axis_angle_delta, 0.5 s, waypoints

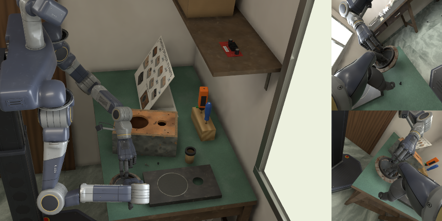R 322 -262 92, 0 13 -99, -2 99 13, 60, tips 15 10 125, 23 84 125, 6 85 125, -10 40 66, -21 39 60. L 321 -102 92, -1 -12 -99, 1 99 -12, 60, tips 15 -9 125, 24 -84 125, 7 -84 125, -10 -40 66, -21 -39 59. Base. Camera 156 -1340 1415, 20 76 -62, 97 -22 6

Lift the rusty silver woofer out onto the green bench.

right position: -0.1 -1.7 -2.3; rotation: -0.99 -0.05 -0.12 1.6; gripper: 4.6; thumb: 0.0 -0.1 0.0; index: -0.1 -2.7 -0.5; middle: 0.0 -2.4 -0.7; ring: 0.0 -0.1 -0.1; little: 0.0 0.0 -0.2
left position: 0.2 0.8 -2.5; rotation: 0.87 -0.49 -0.03 1.2; gripper: 4.6; thumb: 0.0 0.0 0.0; index: -0.1 2.6 -0.4; middle: -0.1 2.4 -0.6; ring: 0.0 0.0 0.0; little: 0.0 0.0 0.0
base: 0.0 0.0 0.0
